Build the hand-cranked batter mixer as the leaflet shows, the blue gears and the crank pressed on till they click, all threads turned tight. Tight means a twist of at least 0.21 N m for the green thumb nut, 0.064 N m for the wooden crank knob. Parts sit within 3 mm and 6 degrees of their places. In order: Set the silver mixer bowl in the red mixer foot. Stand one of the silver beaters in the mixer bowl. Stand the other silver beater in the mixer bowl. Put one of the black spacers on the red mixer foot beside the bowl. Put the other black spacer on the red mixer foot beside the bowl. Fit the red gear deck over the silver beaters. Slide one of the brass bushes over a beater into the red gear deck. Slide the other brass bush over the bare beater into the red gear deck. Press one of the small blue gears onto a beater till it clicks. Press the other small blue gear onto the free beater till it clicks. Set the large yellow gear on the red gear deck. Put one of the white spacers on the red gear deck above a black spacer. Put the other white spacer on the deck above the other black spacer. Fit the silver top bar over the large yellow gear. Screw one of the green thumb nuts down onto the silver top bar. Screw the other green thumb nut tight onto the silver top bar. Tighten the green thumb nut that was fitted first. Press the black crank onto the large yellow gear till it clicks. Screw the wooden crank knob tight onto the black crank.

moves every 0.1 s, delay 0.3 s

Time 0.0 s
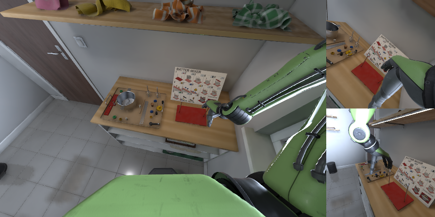C556 R560628327500600500499500600096t515488623i521606624m504606625r487607622e591513299 E499556

hold
E490499
E465497
E431494
E400492
E381490
E381490
E400492
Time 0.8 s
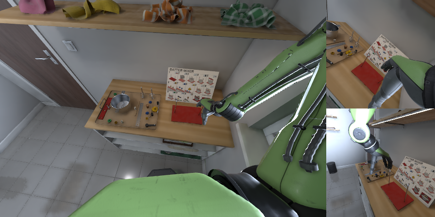C555 R549628333500600500488500599096t515488623i521606624m504606625r487607622e583513308 E493555

E434495
hold
hold
hold
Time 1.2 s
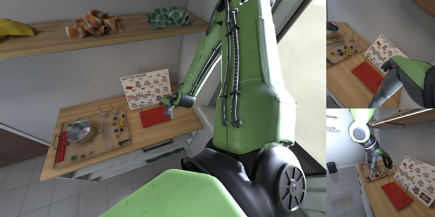C553 R499628344500600500444500583096t515488623i521606624m504606625r487607622e540514337 E466553

hold
hold
hold
hold
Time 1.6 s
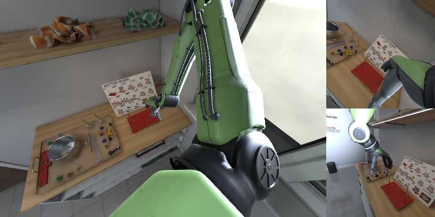C552 R485629342500600500434500576096t515488623i521606624m504606625r487607622e527514341 E459553

B500500504
B500500512
B500500522
R499500500 B500500532
R498500500 B500500542
B500500550
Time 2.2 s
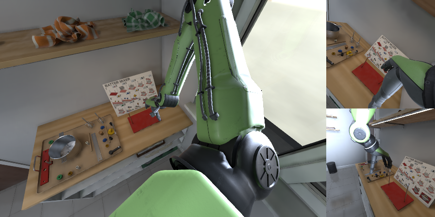C552 R485629342500600500434500575096t515488623i521606624m504606625r487607622e527514341 E459553

B500500558
R499500499 B500500564
B500500571
B500500576
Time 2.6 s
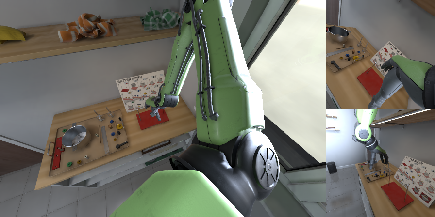C552 R485629342500600500434500575096t515488623i521606624m504606625r487607622e529514341 E459553

B500500581
B500500584
B500500586
R499499500 B500500587
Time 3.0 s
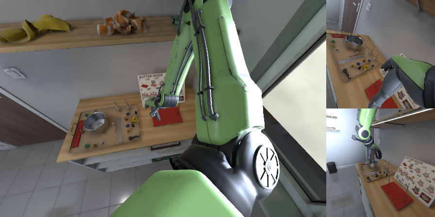C552 R485629342500600500434500575096t515488623i521606624m504606625r487607622e529514340 E459553

B500500587
B500500586
B500500584
B500500580
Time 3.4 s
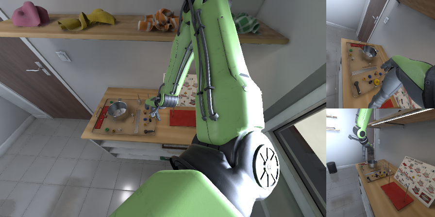C552 R485628342500600500434500575096t515488623i521606624m504606625r487607622e529514340 E459553

B500500575
R501500499 B500500570
B500500564
B500500556
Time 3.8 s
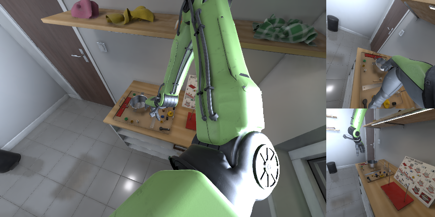C552 R485628342500600500434500575096t515488623i521606624m504606625r487607622e529514340 E459553

B500500548
B500500539
B500500530
R501500500 B500500520
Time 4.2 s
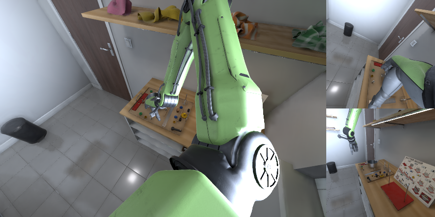C552 R485629342500600500434500576096t515488623i521606624m504606625r487607622e528514341 E459553

B500500511
R502500500
hold
hold
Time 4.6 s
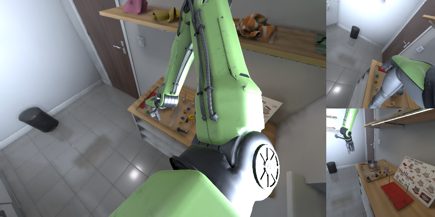C552 R485629342500600500434500576096t515488623i521606624m504606625r487607622e527514341 E459553

hold
hold
hold
Rr500498500
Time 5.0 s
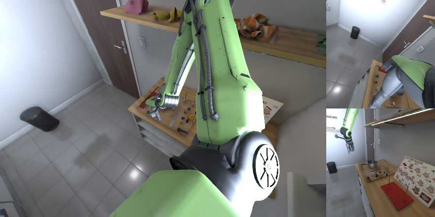C552 R485629342500600500434500576096t515488623i521606624m504606625r487607622e527514341 E459553

Ri501500500m501500500r500475500
Ri502500500m502500500r501445484
Ri502500500r502441459
Rr503462446
Rr502489464
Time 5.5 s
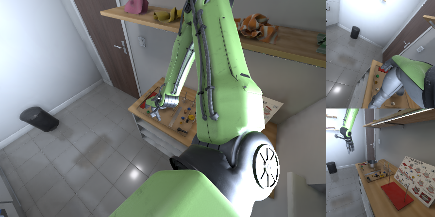C552 R485629342500600500434500576096t515488623i521606624m504606625r487600622e527514341 E459553

Rr501498484
Rr500500495
R501500503t500505501i501492501m500495500r500499497
R503500515501499500500t500512501i501485501m500488500
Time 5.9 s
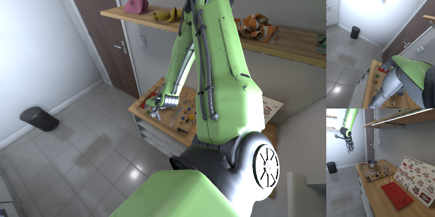C552 R485629342500600500434500576096t515488623i523606624m506606625r490541571e527514341 E459553

R507501529503498500500i500486501m500488500
R513503541504497501500t500513500i500489500m500488500
R520505547504498501500t500513500i500489500m500488500
R526505549505499502500t500514500i500489500m500488500
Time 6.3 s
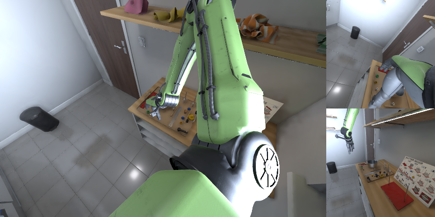C552 R486629345500600501434499575091t515493624i524597626m506601625r490540566e530515342 E459553

R530504546505500503500t500513500i500489500m500488500
R532501540505503506500t500511500i500494500m501488500
R532500535506506509500t500508500i500494500m501495500
R530500529505509511500t500502500i500496500m500495500
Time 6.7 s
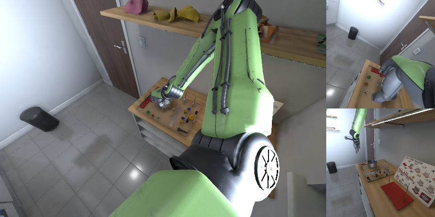C552 R493630363498600506432494573059t515510624i524582626m506585625r490540566e550522341 E459553

R527502524505510513500t500502500
R523504520504511514500t500507499i499495499m500494499r500500499
R519508517504512514500t500501500i500499500m500499500r499500500
R515511515504512513500
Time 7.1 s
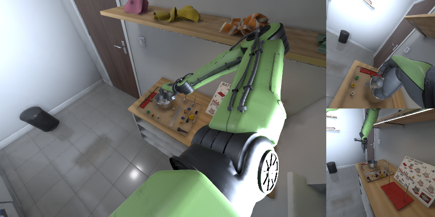C552 R505631378488598514439482577039t515520624i524574626m507575625r490540566e576537334 E459553

R512515515505512513500r500500501
R510520517505512511500i500501500
R508525519506512508500
R507529523507511503500
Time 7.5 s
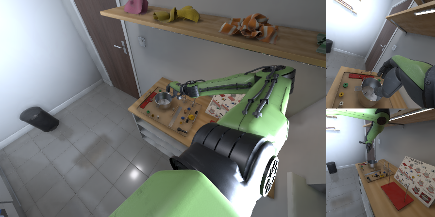C552 R513633386472593522456467584034t515522624i524571625m506572625r490540566e591560321 E459553

R506532526507509499500
R504534526507506495500
R501534523506503492500
R496534518506500491500
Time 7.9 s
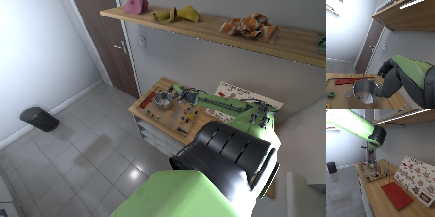C552 R516643394466588534475456586036t515521624i524572626m506573625r490540566e590589308 E459553

R489534513505499492500
R483534506503498493500
R480533501502498494500
R483529497501497496500
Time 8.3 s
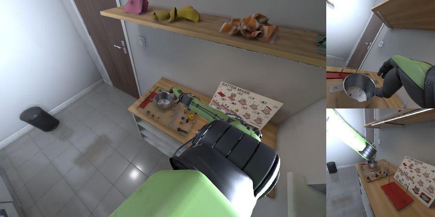C552 R518657403476587543475451584036t515521624i524572626m506573625r490540566e576608304 E459553

R488524497500498498500
R494520498500499499500
R498516499
R500509499
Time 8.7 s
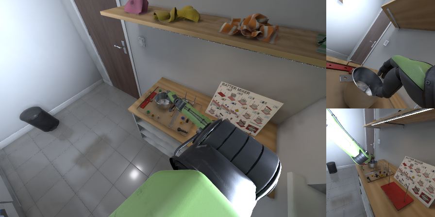C552 R511670405481587545468451581036t515521624i524572626m506573625r490540566e562618302 E459553

hold
hold
hold
R500501500
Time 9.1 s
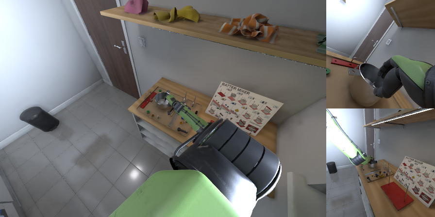C552 R509677404481587545467452581036t515521624i524572626m506573625r490540566e557620302 E459553

R499508499
R499516499
R499520499500500500500
R499520499
R500517499
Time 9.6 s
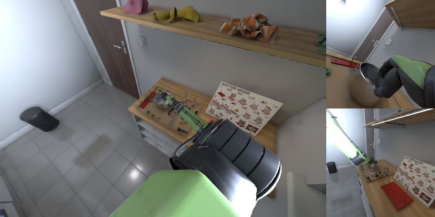C552 R509678404481587545467452581036t515521624i524572626m506573625r490540566e557621302 E459553

R500514500
R500510500
R499507500
hold
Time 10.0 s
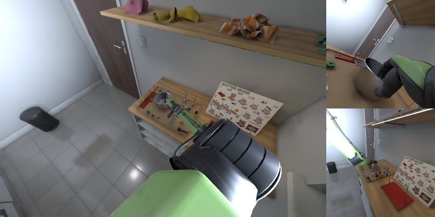C552 R509686403481588545466452581036t515521624i524572626m506573625r490540566e551622303 E459553

hold
R500500500
Rt500505500i500495500m500495500
hold
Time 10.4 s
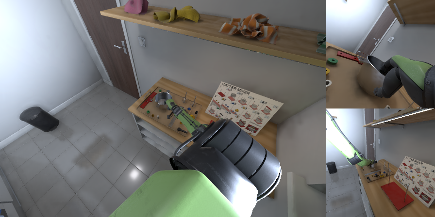C552 R509689403481588545467452581036t515521624i524572626m506573625r490540566e548622304 E459553

Rt500505500i500495500m500495500
Rt500504500i500494500m500495500
Rt500504500i500495500m500495500
Rt500504500i500494500m500495500
Rt500504500i500494500m500495500
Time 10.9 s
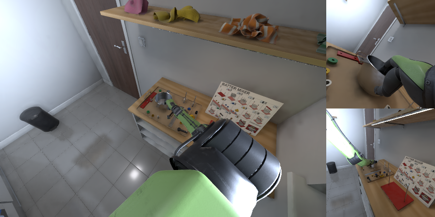C552 R509689404481588545467452581027t515526624i524567626m506568625r490540566e548622304 E459553

Rt500504500i500494500m500495500
Rt500504500i500494500m500495500
Rt500504500i500494500m500495500
Rt500504500i500499499m500494500
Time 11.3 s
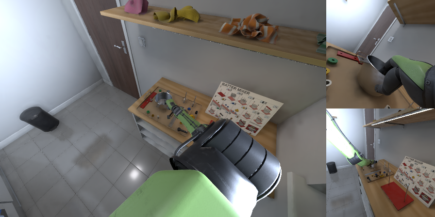C552 R509689404481588545467452581016t515530624i524560626m506562625r490540566e548622304 E459553

Rt500505500m500494500
Rt500505500m500499499
Rt500505500
Rt500502500m500497499
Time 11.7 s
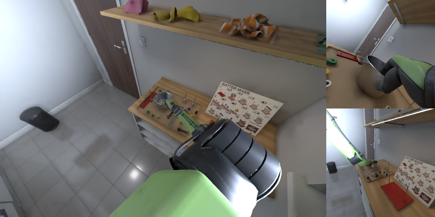C552 R509689404481587545467452581006t515535624i524556626m506556626r490540566e548622304 E459553

Rt501516494i498492497m499487495r500500498
Rt504532483i496483493m498479489r500500497
Rt506542472i495477489m497475484
Ri496479489r500500497
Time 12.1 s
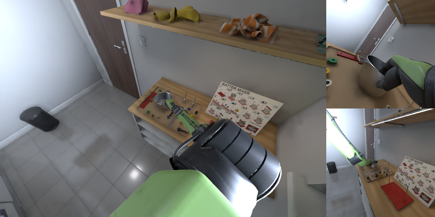C552 R509689404481588545467452581002t516539625i524557625m507556626r490540566e548622304 E459553

R500495500i496478488m497474483r500500497
R500489500t506540474i495478489
R500483500r500500497
R500479500
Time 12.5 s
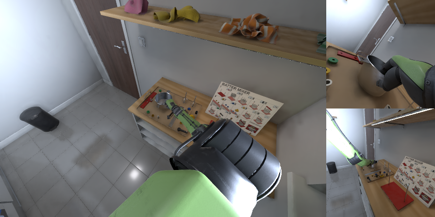C552 R509689403481588544467452581000t516542623i524555625m507554626r490540563e548622304 E459553

R500477501r500501497
R500479501502499500500
R500484502
Rr500501498
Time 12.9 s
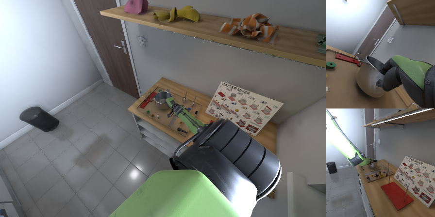C553 R509683403482588544466452581000t515542623i524554625m507554626r490540559e553622302 E459553

R500497501501500501500
hold
Rr500501499
R500497502
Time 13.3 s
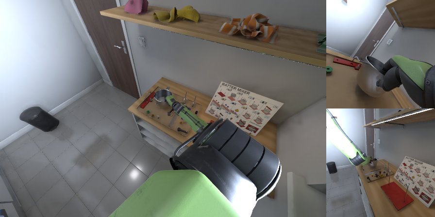C552 R509678403481588545466452580000t515542623i524554625m507554626r490542557e557621302 E459553

R500496502
hold
R500497501
hold
